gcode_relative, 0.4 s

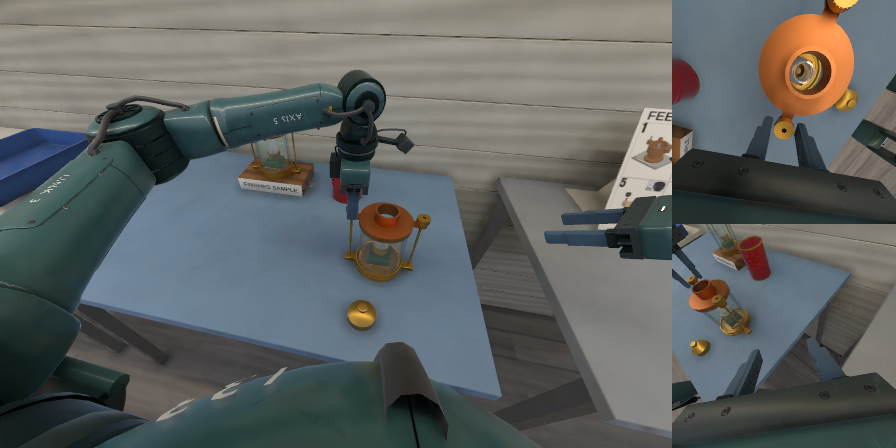R 485 -298 194, 49 58 -65, 76 -65 0, 63. L 491 70 166, -1 1 -100, -99 -15 0, 32. Base. Head 13 44. Camera 109 18 489, 70 16 -70, 22 -98 0

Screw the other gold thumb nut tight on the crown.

T2 G91 G1 X-0.1 Y0.1 Z-0.1 A-0.1 B-0.5 C46.9 S32.0
